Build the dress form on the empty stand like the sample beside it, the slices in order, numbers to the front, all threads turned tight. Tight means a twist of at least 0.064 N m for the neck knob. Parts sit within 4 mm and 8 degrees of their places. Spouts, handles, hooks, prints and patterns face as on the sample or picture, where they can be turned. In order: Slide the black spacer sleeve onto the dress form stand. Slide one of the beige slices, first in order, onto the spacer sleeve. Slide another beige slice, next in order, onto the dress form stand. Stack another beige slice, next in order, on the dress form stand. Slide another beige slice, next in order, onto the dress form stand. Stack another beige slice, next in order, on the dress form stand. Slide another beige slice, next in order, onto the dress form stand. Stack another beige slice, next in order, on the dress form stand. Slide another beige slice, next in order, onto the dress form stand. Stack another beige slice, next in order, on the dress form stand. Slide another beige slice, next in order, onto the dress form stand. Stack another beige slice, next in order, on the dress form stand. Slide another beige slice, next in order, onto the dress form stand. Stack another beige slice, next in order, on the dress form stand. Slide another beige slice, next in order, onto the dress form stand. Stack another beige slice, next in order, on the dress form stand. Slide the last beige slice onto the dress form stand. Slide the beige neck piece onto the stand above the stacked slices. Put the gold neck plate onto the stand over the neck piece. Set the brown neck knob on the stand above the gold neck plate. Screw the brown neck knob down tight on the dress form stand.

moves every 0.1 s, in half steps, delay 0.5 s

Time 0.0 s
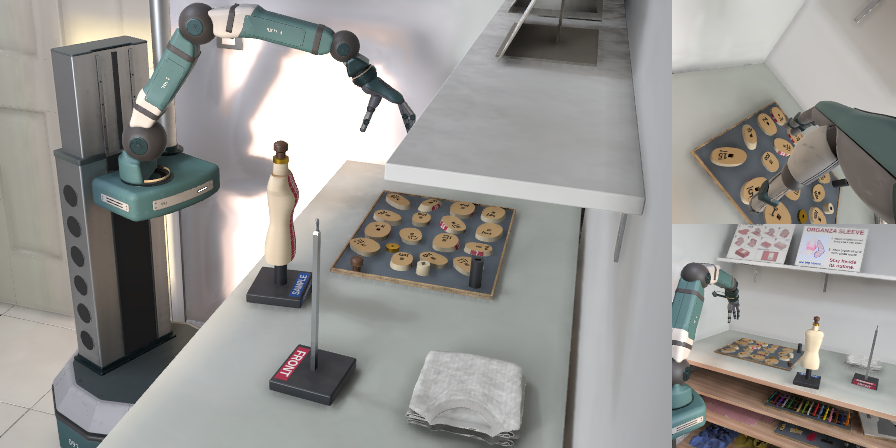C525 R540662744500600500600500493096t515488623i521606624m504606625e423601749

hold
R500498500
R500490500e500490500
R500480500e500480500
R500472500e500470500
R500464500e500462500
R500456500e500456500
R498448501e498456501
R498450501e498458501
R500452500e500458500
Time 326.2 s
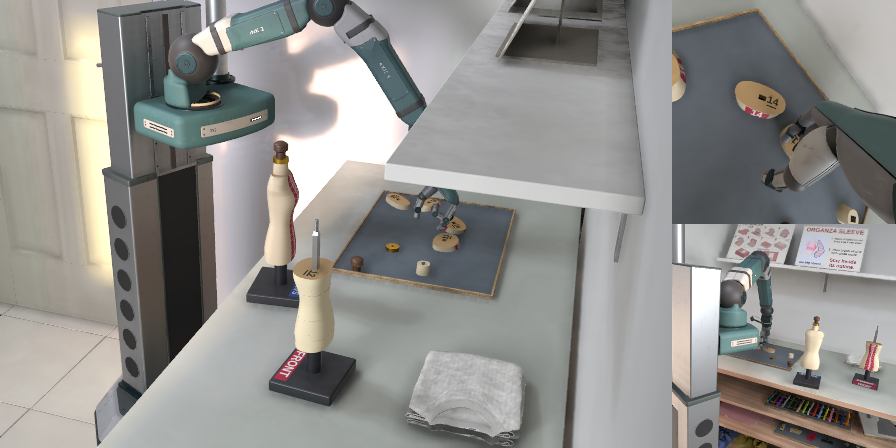C525 R565705701463593505592537487029t515516624i515577625m507543574e501579707

R512502491
R521500488500502500500
R529500485
R533500479500502500500
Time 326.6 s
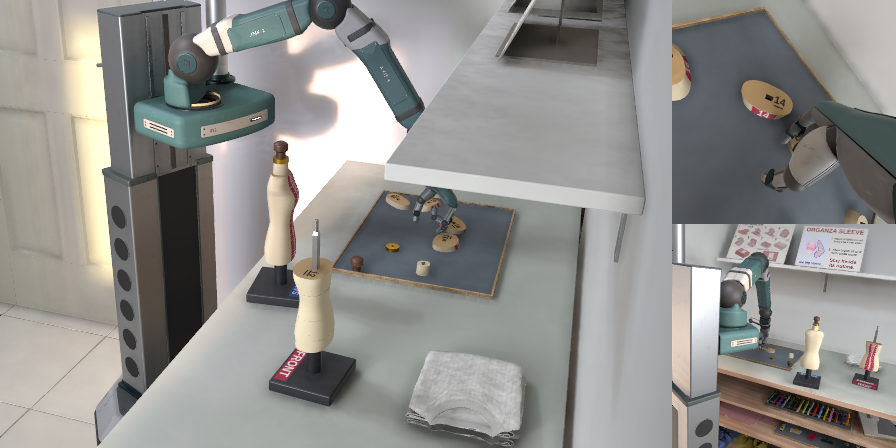C525 R565709702463593505592537487029t515516624i515577625m507543574e502582707

R535500474500504500500
R531500469500506500500
R528500466500506500500
R525500463500506500500
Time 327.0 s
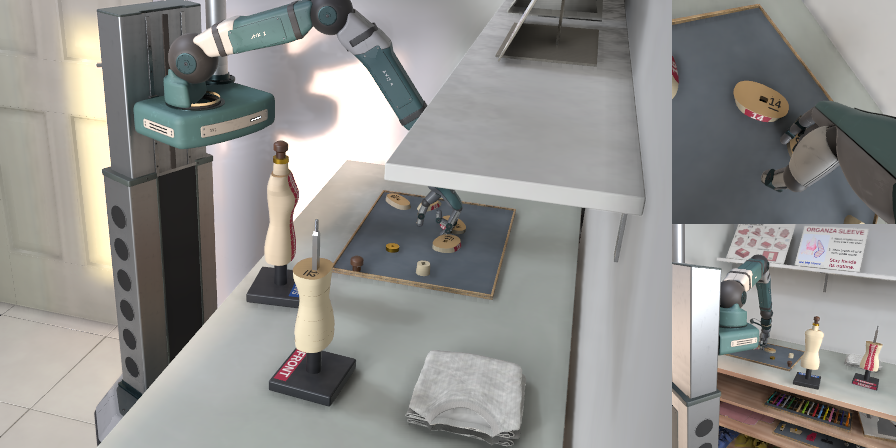C525 R569710700463593505592537486029t515516624i515577625m507543574e502584706

R521500460500506500500
R515498460499506498500
R508500465499506498500
R503500473500504500500
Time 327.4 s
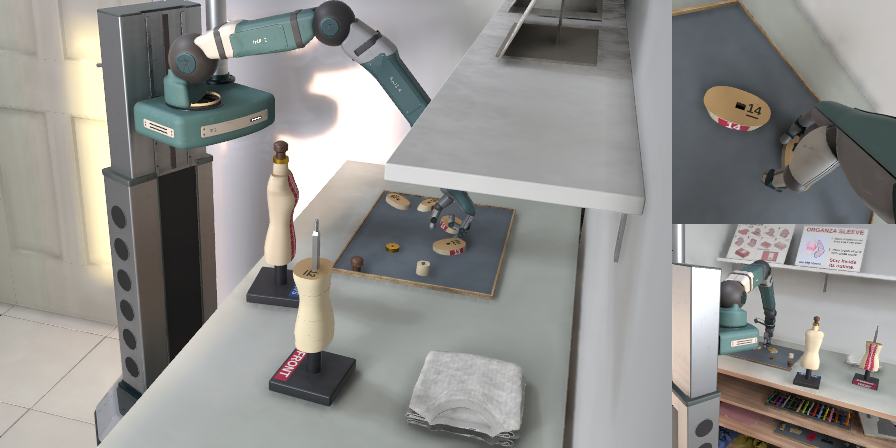C525 R576710695463593507591538484029t515516624i515577625m507543574e504589704

R499498481500502500500
R501486491
R500474500t500494500i500506500
R498478501t500482500i500518500
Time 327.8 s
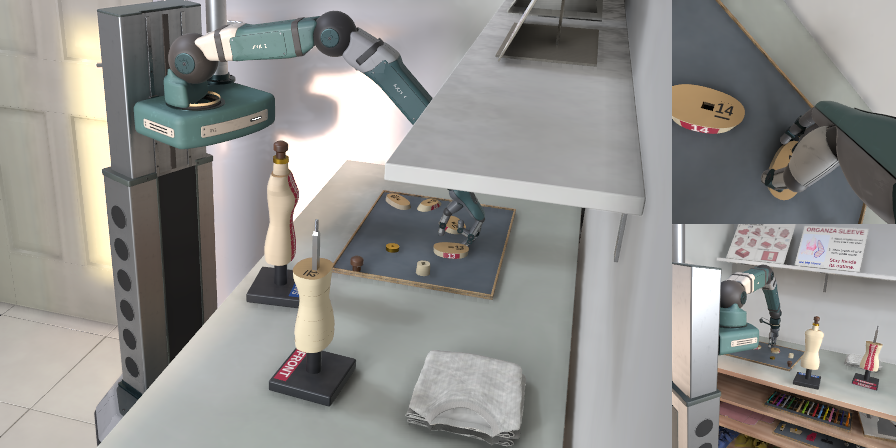C525 R580710687464593508590537480029t515516624i515577625m507543574e505594700

R497488497499500498500t500478500i500520501
R495494493498498494500i500516500
R494496489497498491500
R491496488494498485500
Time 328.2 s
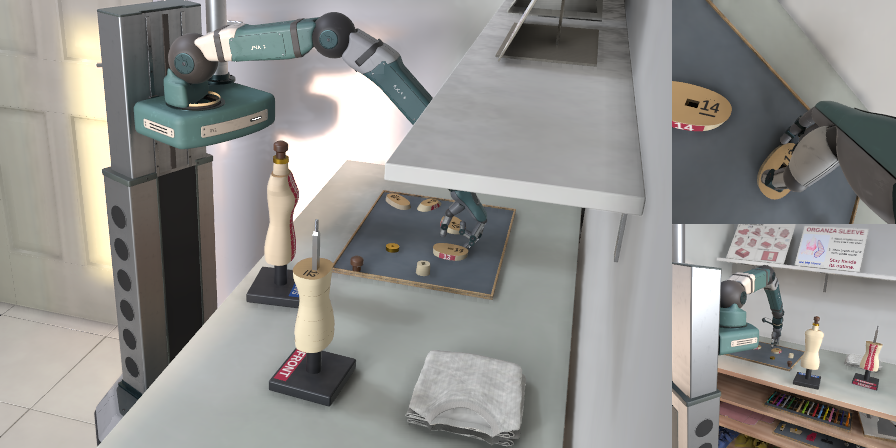C525 R580707684464593509590537478031t515515624i515578625m507543574e504593698

R489496487493498481500
R488496485492498478500
R488498485491498476500
R488498485491498476500
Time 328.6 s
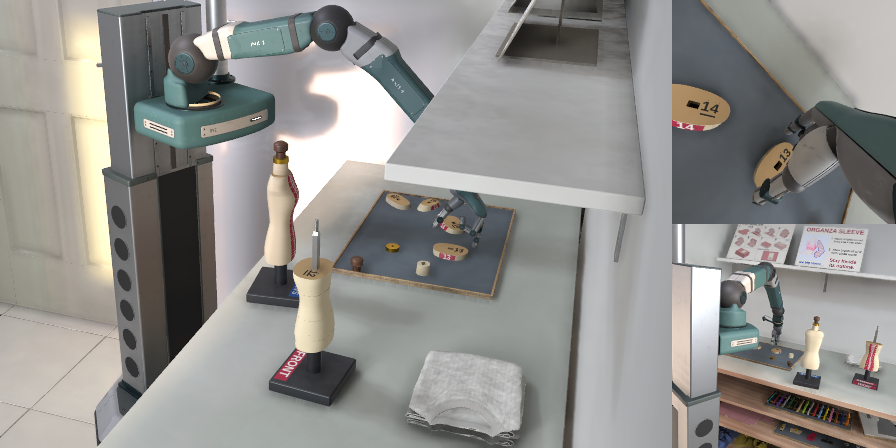C525 R580705683466594507591534479062t515494624i515600626m507543574e503591698

R488498485492500478500
R489498487493500481500
R491498488494500485500
R494500489497500491500
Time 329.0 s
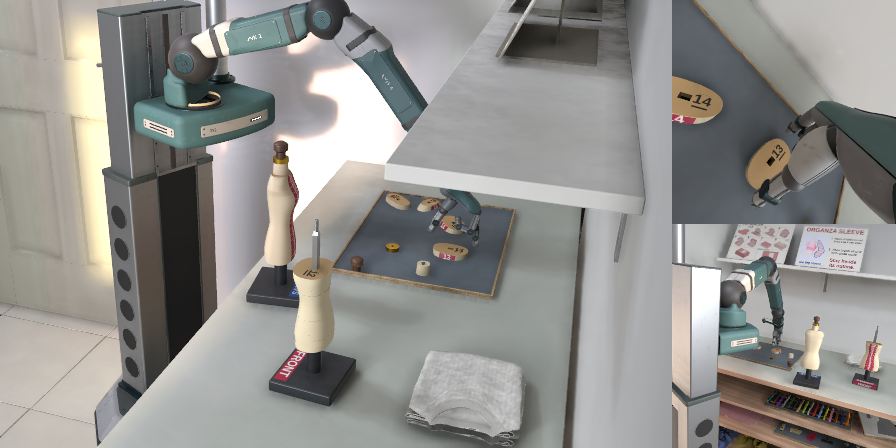C525 R578705679483599501596517478064t515493624i515600625m507543574e500583697

R495500493498502494500
hold
R499498498
hold
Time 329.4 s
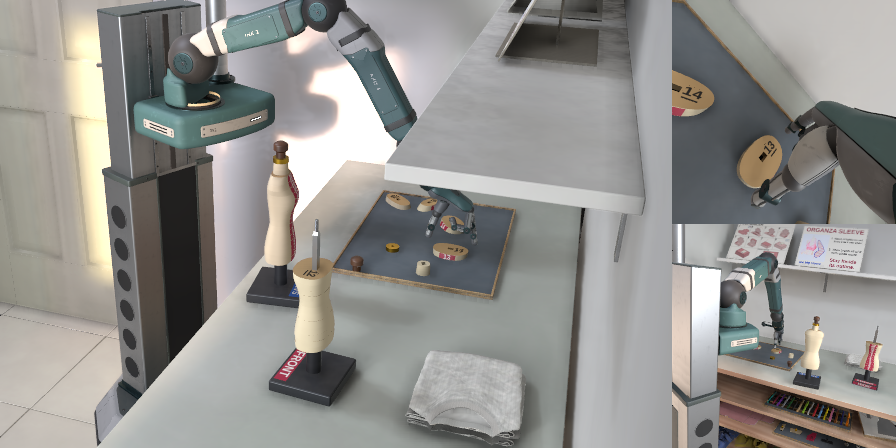C525 R576704676497600496598502478064t515493624i515600625m507543574e499580696

hold
R503502509504504499500
R506506517508508499500
R506512515511510500500
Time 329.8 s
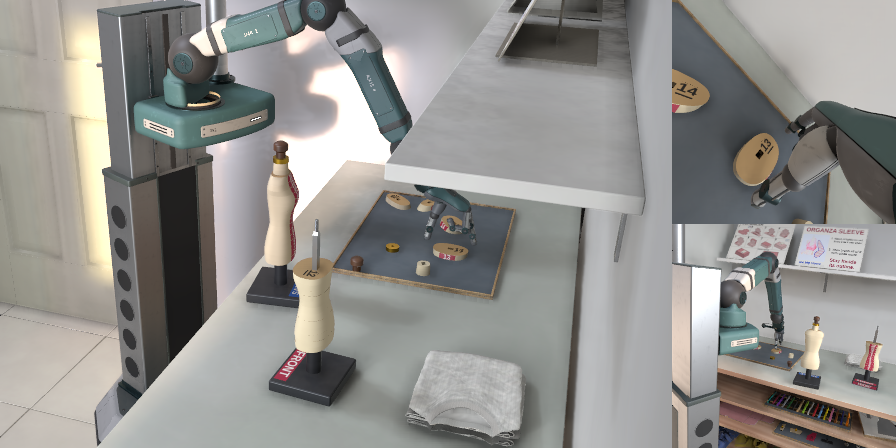C525 R576704675500600495597499477064t515493624i515600625m507543574e498580695

R505518507510512498500
R501524502
R500526500502504499500
R500524500
R500518500t500505500i500497500
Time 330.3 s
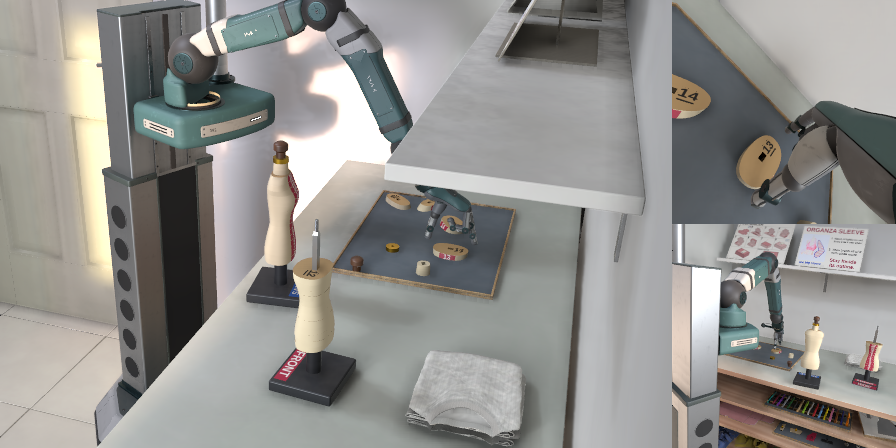C525 R576705677500600498597499475064t515493624i515600625m507543574e499580696

R500510500500500500500
Rt500504500i500497500
Rt500504500i500496500
Rt500504500i500496500
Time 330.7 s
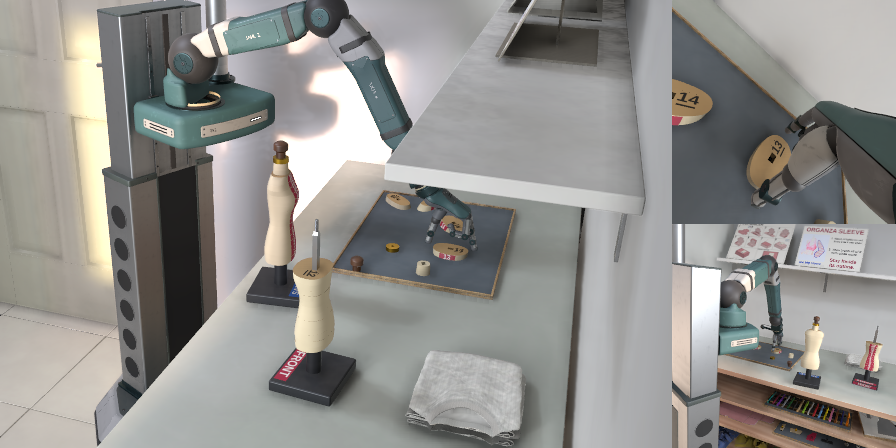C525 R577710678501600503595500469064t515493624i515600625m507543574e501585696

Rt500504500i500496500
Rt500502500i500499500
Rt500503501i500498501m500500497
R500498500502502499500t500505501i500496501
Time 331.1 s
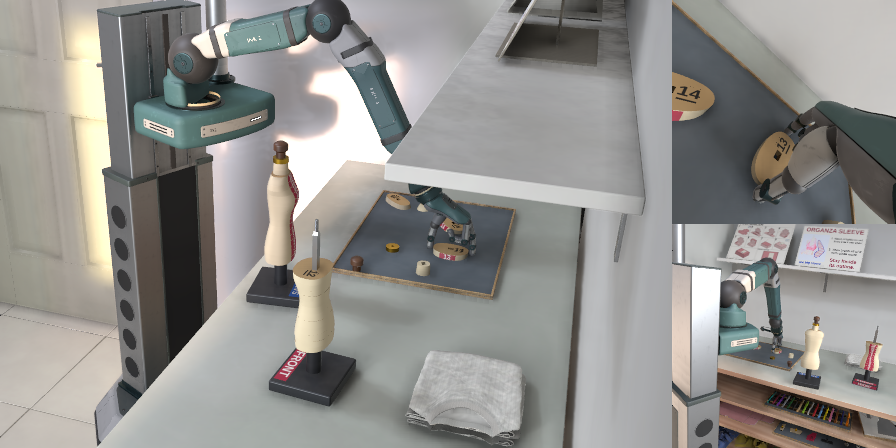C525 R577712678501600503595500469057t515498624i515597626m507543574e501586696

R499498498506508498500m500500497
R499500496511518496500t500504500m500500497
R499502496520530490500
R499502496527540486500m500500498
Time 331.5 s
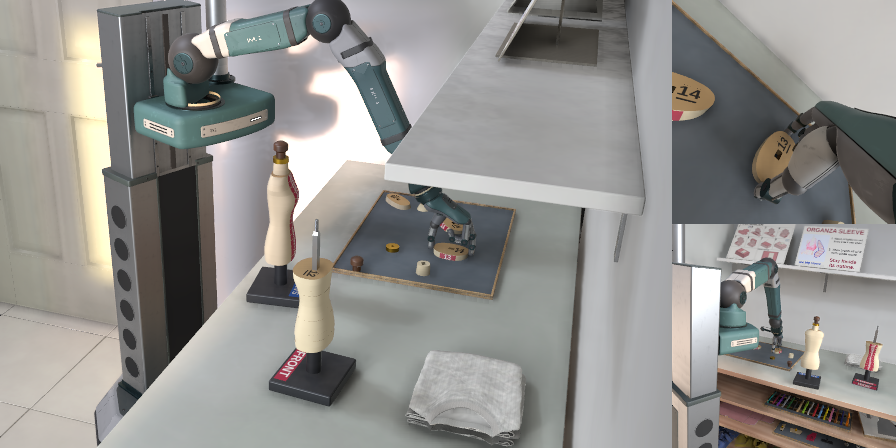C525 R577712678501600503595500469054t515500624i515595625m507543574e501586696

R496500495530544483500
R494502496530544478500
R494502496531544474500
R494504496531542469500
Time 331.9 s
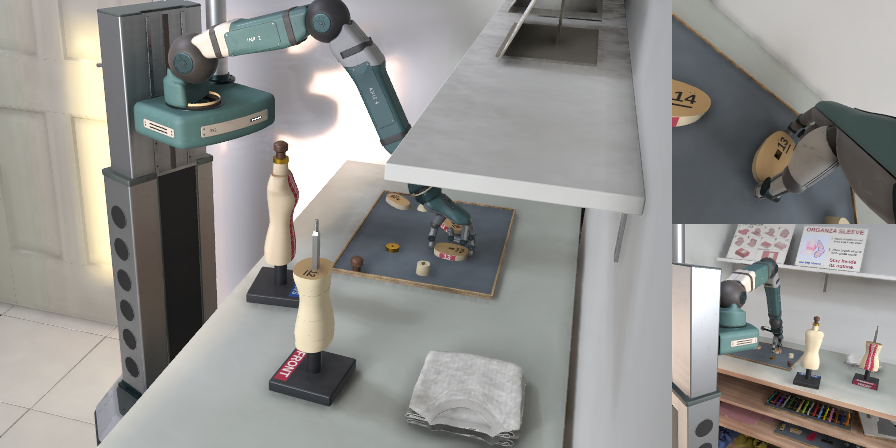C525 R577712678503600507593500463053t515501625i515594626m507543571e501586695

R494504496530540465500
R492506496528536462500
R492506496526530461500
R493506498522524462500
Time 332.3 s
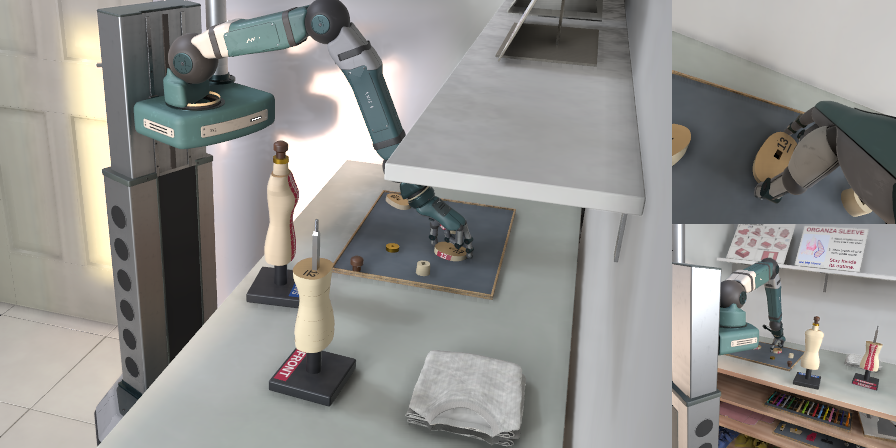C525 R577712678520595524577500436053t515501624i515594626m507543569e501586694

R496506500517516470500
R497504499509510479500
R500500500502502495500
R502496499495496510500
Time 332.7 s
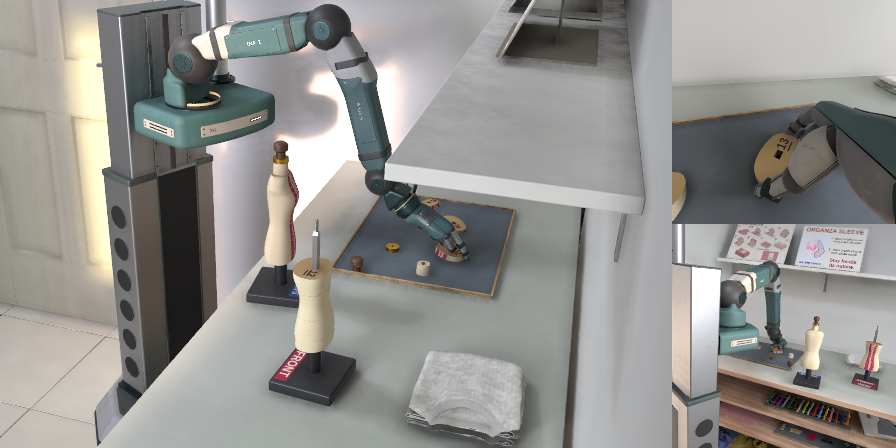C525 R577712678551579533555500416053t515501624i515594626m507543569e502590693

R504492500490490519500
R504490500489488521500
R503492501490490519500i500497500
R502492499493492515500
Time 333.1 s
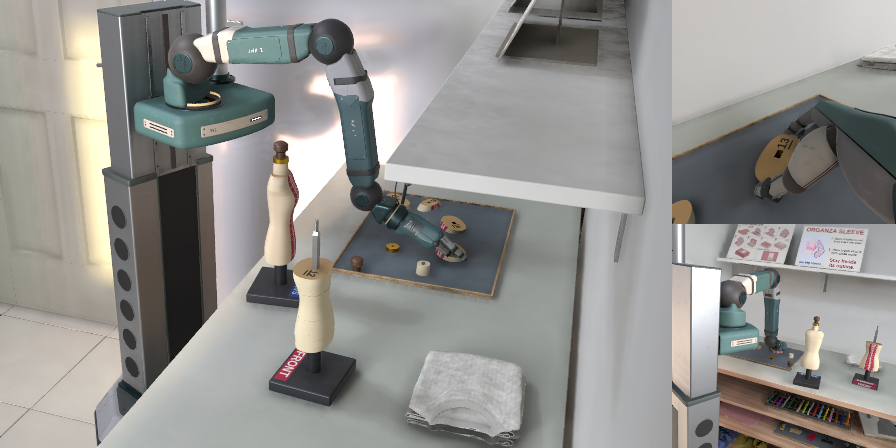C525 R577712677571561534543500410052t515501625i515593626m507543569e503598692

R502486499495494508500
R500478500
R498478501500500500500
R500480500
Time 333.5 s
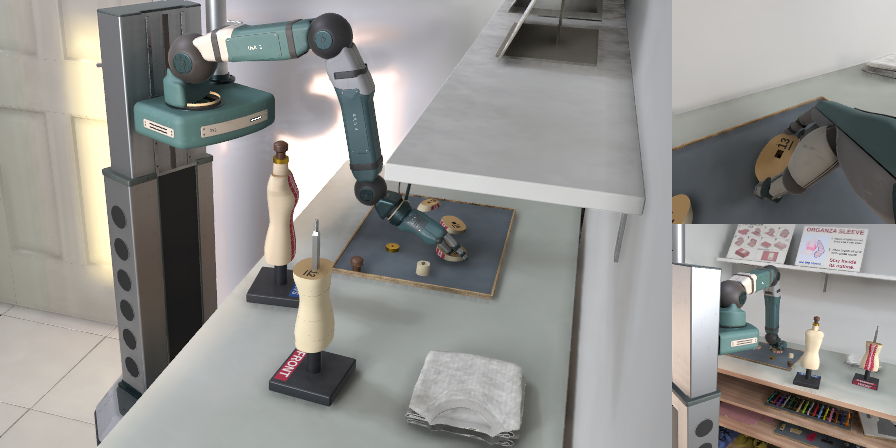C525 R577711677561572534549500413052t515502625i515593626m507543569e502592692

hold
R500496500
hold
hold
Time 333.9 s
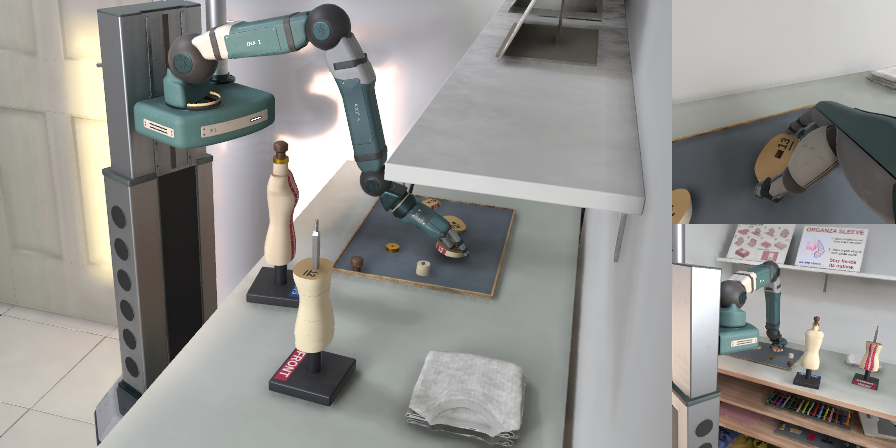C525 R577708677556576534552500414052t515501625i515594626m507543569e501588693

R499484498
R498466494
R490448485500504500500
R483434472500506500500
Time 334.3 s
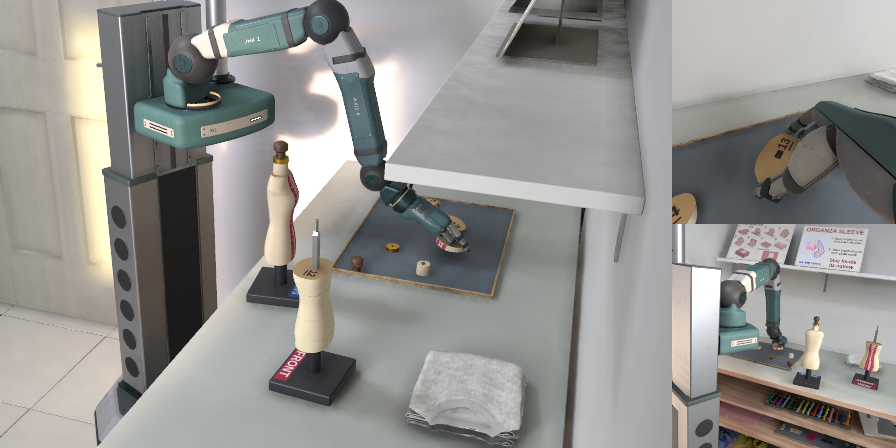C525 R577706677556576534552500414053t515501624i515594626m507543569e500587693

R472428453500510500500
R463430435500514500500
R456438422500516500500
R454448417500518500500
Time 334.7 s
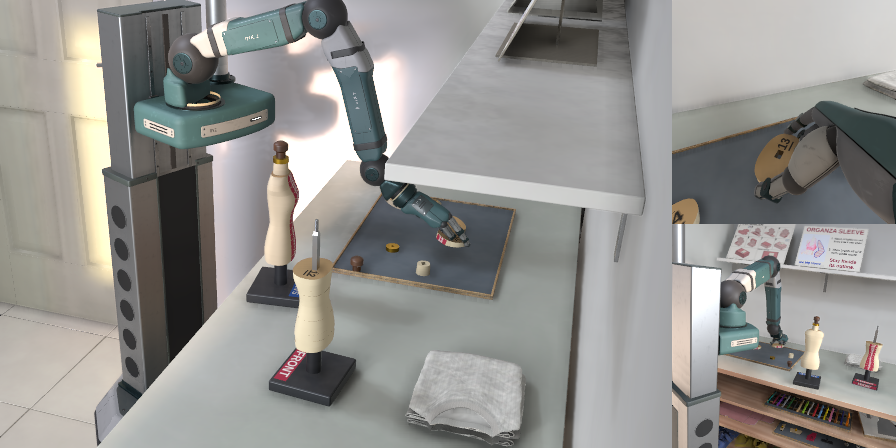C525 R577702677556576533551500414053t515501624i515594626m507543569e499583693

R451454414500518500500
R450456412500518500500
R449454410500518500500
R452454411500518500500
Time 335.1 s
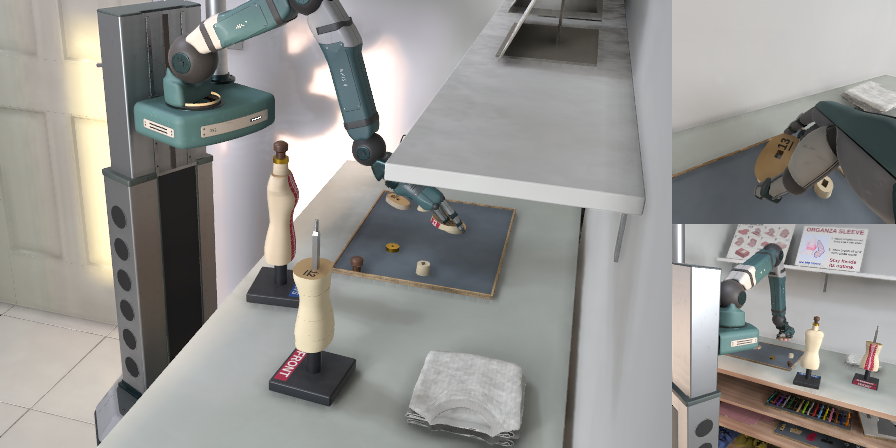C525 R569685663560575528542500409053t515501624i515594626m507543569e489568689

R454452410500518500500
R454450410500518500500
R454446410499518498500
R455446412499518498500
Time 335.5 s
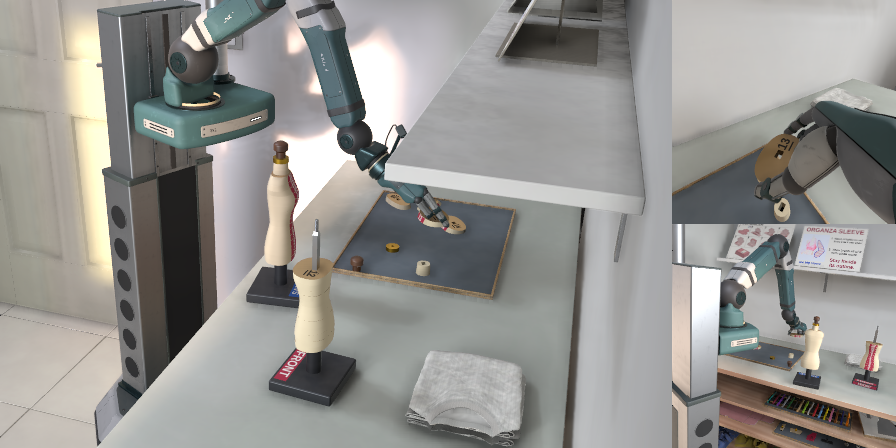C525 R559675644563575519529500404053t515501624i515594626m507543569e480560683

R456444412498516501500
R458442411498516501500
R459442413500516500500
R457442414499516498500
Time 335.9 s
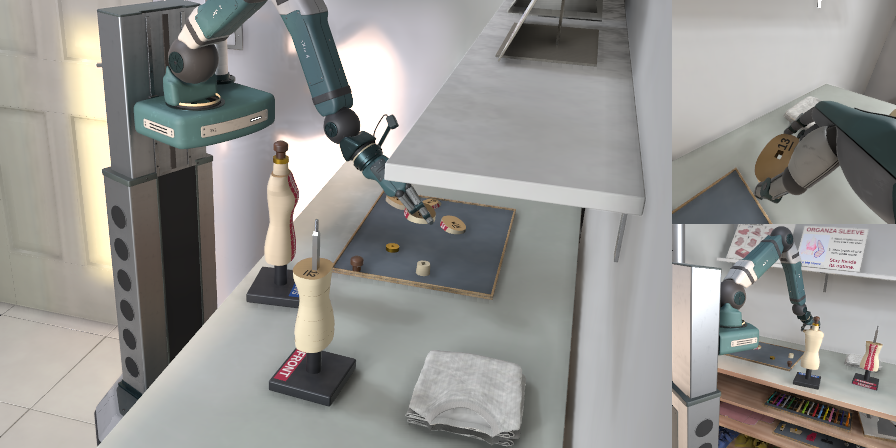C525 R550666628565575512518500402053t515501624i515594626m507543569e472555680

R455444412499516498500
R452448411500516500500
R452452411498516501500
R449456410497516499500
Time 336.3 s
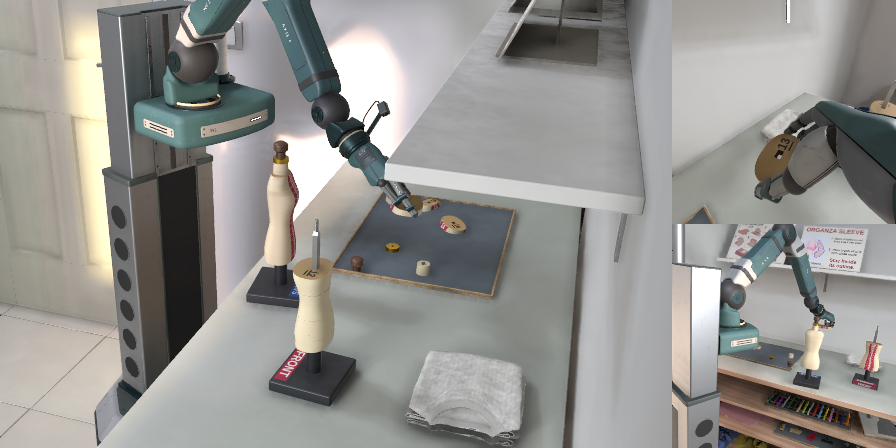C525 R541652607566575502504499400053t515501624i515594626m507543569e462550677

R447460409497516499500
R443464410500516500500
R441472409500516500500
R439478410498516501500
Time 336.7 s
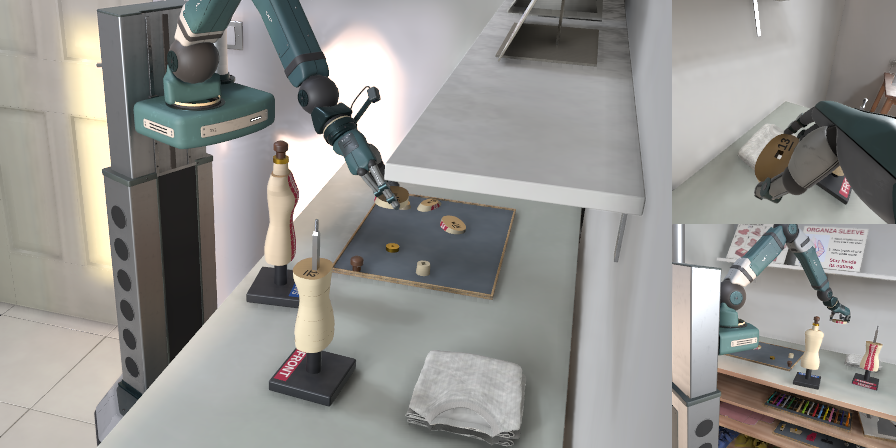C525 R533642591566575495494499400053t515501624i515594626m507543569e457548676

R438484408498516501500
R439490410500514500500
R447496420500512500500
R456500433497510499500
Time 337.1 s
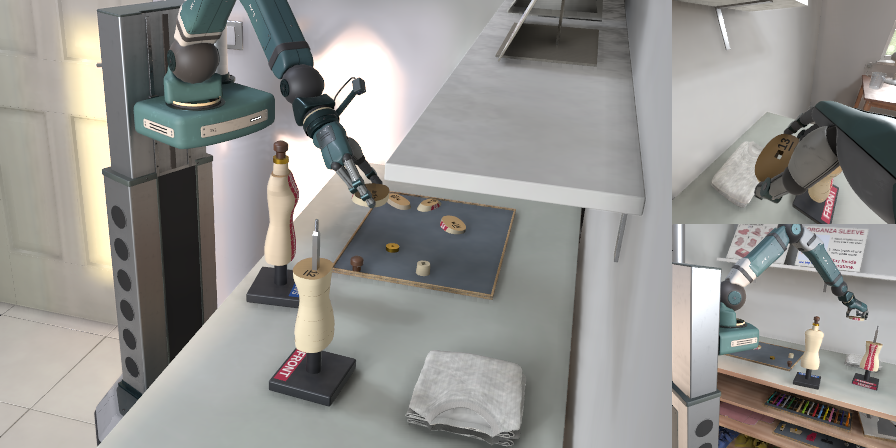C525 R521634571566574487482499402053t515501624i515594626m507543569e452549671

R467502452497508499500
R476502469
R487500483500502500500
hold
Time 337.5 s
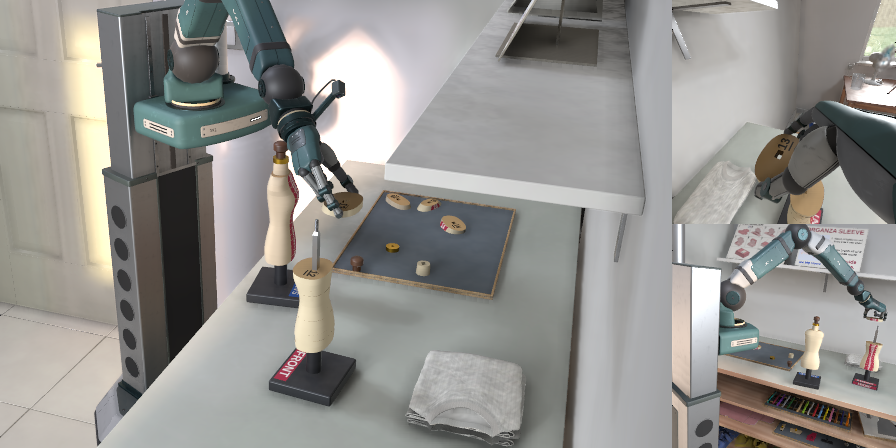C525 R509631552564575480472499404053t515501624i515594626m507543569e449554664

hold
hold
R494500513
R488500526
